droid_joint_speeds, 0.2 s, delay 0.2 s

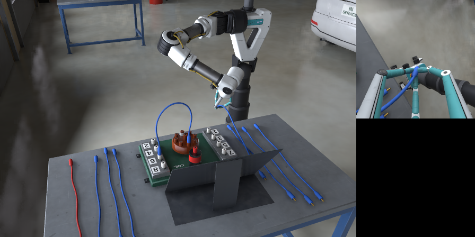R joints 90 60 -120 116 -81 83 102, 235 -249 90, -51 -6 -86, -57 77 28, 11, tips 0 -12 198, 10 6 198, -10 6 199. Torso joints 437. Base. Camera 1596 -787 935, -82 18 -54, 22 98 -1

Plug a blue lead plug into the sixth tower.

[0.42, 0.26, 0.40, 0.55, 0.17, 0.16, 0.24, 0.89, 0.000, 0.000, 0.000, 0.000, 0.000, 0.000, 0.000, 0.000, 0.000, 0.000, 0.000, 0.000, 0.00]
